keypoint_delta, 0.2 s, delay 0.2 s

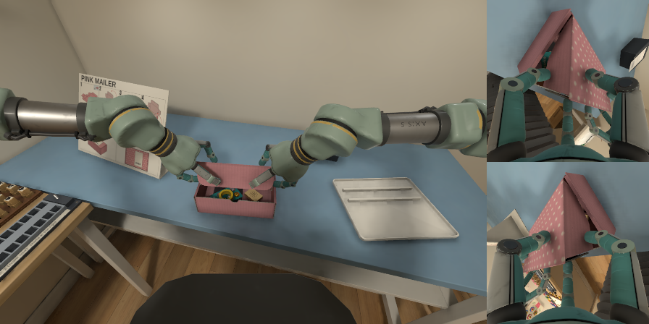R 58 385 377, -41 84 37, 11 44 -89, 61, tips 0 -39 147, 33 19 147, -34 20 147. L -94 386 392, 46 84 30, 26 -45 86, 62, tips 0 39 147, 34 -19 147, -34 -20 146. Base. Head 0 41. Camera 519, 0 66 75, 100 0 0

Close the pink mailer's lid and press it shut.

R488523468530486527532501547t500501500i500500499m501499500 L507522468474488529474502549t500498500i500501500m501502500 B500500500 E499500
